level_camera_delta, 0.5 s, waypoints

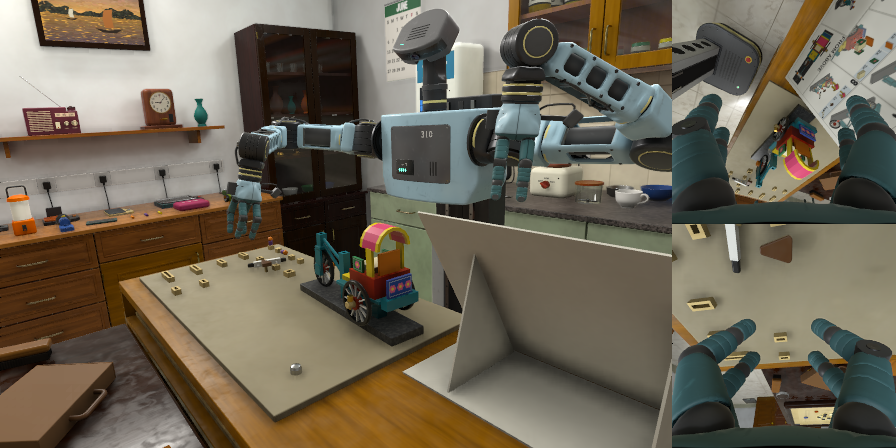R -263 265 1094, -23 96 -13, 51 0 -86, 50, tips 19 -33 131, 19 33 131, -19 33 131, -19 -33 131. L 286 122 723, -8 100 4, -38 1 -92, 112, tips 19 66 131, 19 -66 131, -19 -66 131, -19 66 131. Base. Camera 404, -1 23 97, 100 6 0

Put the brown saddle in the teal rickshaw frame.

R536557532500499499501t500500500i500499500m500500500r500499500 L500500500t500500500i500500500m500500500r500500500 B500500500
